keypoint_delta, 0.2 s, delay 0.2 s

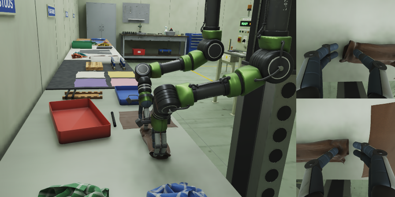R 1 449 1092, 1 100 -6, -20 6 98, 37, tips 0 -27 145, 12 26 146, -12 27 147. L 49 451 867, -1 100 7, -21 -7 97, 37, tips 0 28 145, 12 -26 147, -12 -26 146. Base. Camera 1316, 1 29 96, 100 -4 0

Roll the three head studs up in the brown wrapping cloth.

R529470503498503506496498515t500500500i500500500m500500500 L528469508502503489502498488t500500500i500499500m500501500 B500500500
